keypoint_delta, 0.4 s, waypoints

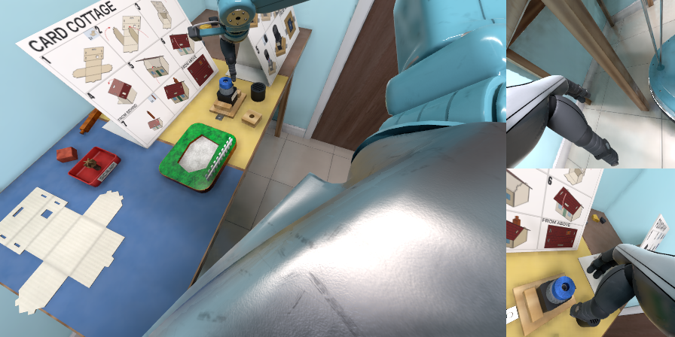R -64 330 512, 0 100 0, -17 0 99, 63, tips 15 7 124, 21 85 126, 3 85 125. L -247 728 -308, 0 100 0, 41 0 -91, 96, tips 15 12 123, 21 -106 124, 4 -106 125. Base. Camera 1236, 0 89 47, 100 0 0

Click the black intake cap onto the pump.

R562523514536500507462502488t500498500i500504500m500503500 L500500500t500500500 B500499500
